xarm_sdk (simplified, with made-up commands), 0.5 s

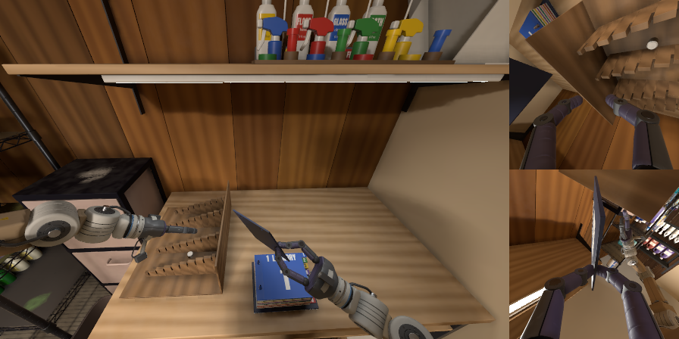R 374 -81 1083, 53 80 29, -71 60 -37, 0, tips 0 -6 145, 0 8 146. L 481 205 1028, 40 -64 -65, 42 76 -49, 34, tips 0 26 146, 0 -25 147. Base. Head -2 32. Camera 105 -2 1503, 85 -3 -53, -3 -100 0
right.set_servo_cartesian([374.4, -81.1, 1082.6, -51.6, 62.1, 1.6])
right.set_gripper_position(0)
right.move_thumb(0.0, -5.9, 144.8)
right.move_index(0.0, 7.8, 145.8)
left.set_servo_cartesian([481.3, 205.1, 1027.9, -143.0, 35.3, 174.5])
left.set_gripper_position(232)
left.move_thumb(0.0, 25.8, 146.0)
left.move_index(0.0, -25.2, 147.0)
base.move(0.0, 0.0, 0.0)
head.move(-1.9, 32.0)

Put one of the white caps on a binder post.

right.set_servo_cartesian([351.5, -99.7, 1011.9, -86.2, 28.5, -45.4])
right.move_thumb(0.0, 20.4, 128.0)
right.move_index(0.0, -30.0, 118.0)
left.set_servo_cartesian([513.4, 244.6, 953.1, -177.3, 18.4, 178.9])
left.move_thumb(0.0, 26.3, 145.6)
base.move(0.1, 0.1, 0.0)
head.move(-1.8, 32.1)
